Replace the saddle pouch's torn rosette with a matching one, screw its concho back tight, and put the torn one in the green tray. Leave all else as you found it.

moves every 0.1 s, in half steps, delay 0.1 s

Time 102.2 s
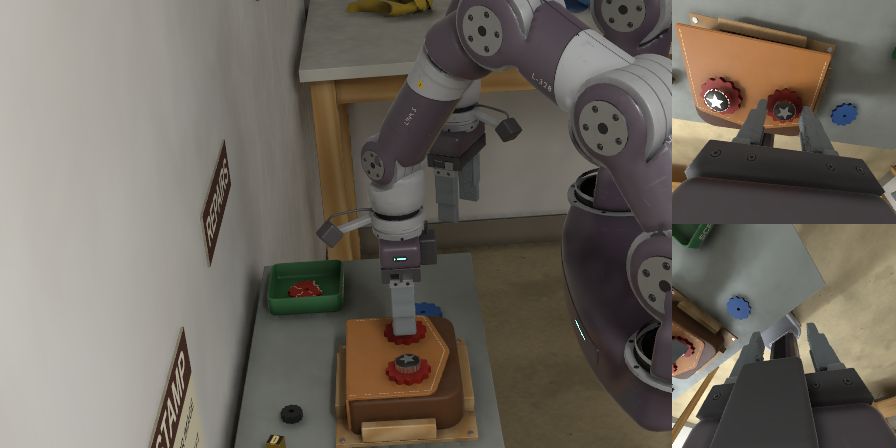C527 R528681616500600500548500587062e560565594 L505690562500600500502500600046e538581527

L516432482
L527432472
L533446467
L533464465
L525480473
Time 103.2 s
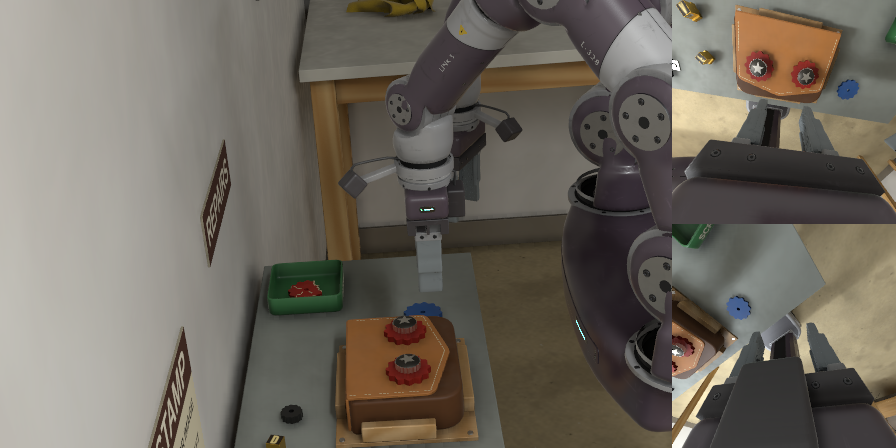C527 R528681616500600500548500587062e560565594 L514672553500600500502500600046e549569515

hold
hold
hold
hold
hold
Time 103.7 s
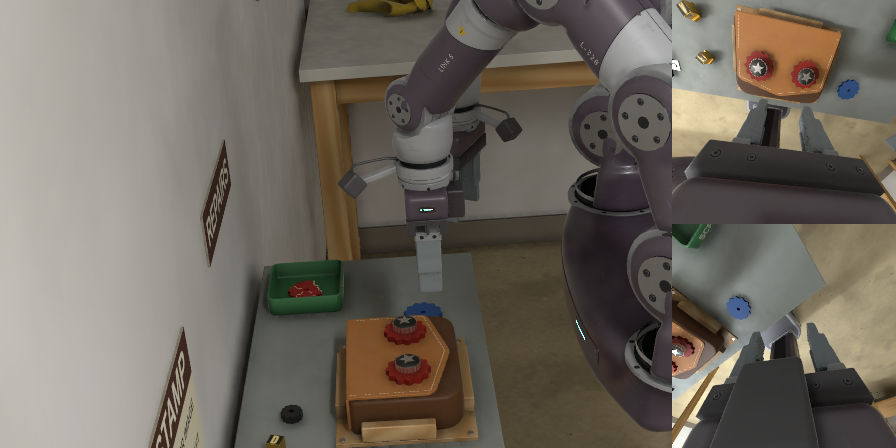C527 R528681616500600500548500587062e560565594 L514672553500600500502500600046e549569515

hold
hold
hold
hold
hold
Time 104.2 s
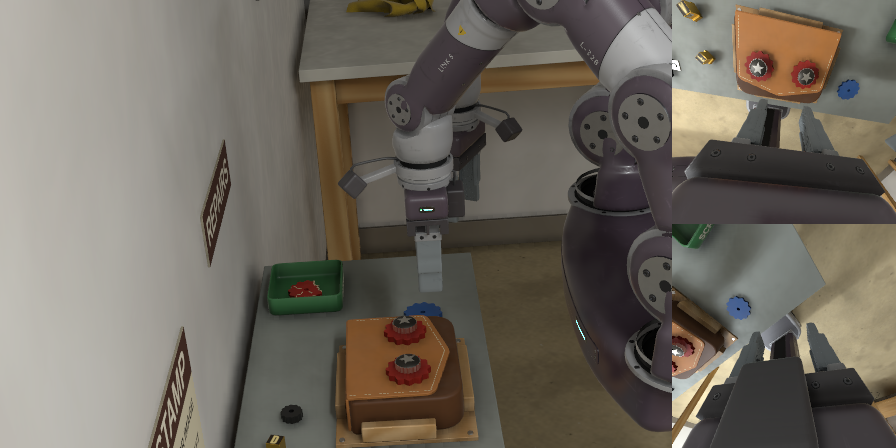C527 R528681616500600500548500587062e560565594 L514672553500600500502500600046e549569515

done
